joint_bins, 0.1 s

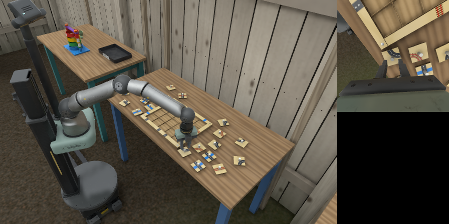R joints 20 56 -26 57 23 71 47, 618 -359 837, 0 0 -100, 100 0 0, 31. Torso joints 412. Base. Camera 285 -1169 1809, 22 74 -64, 96 -28 0

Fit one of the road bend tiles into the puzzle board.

128 129 128 131 128 125 127 72 128 128 128 128
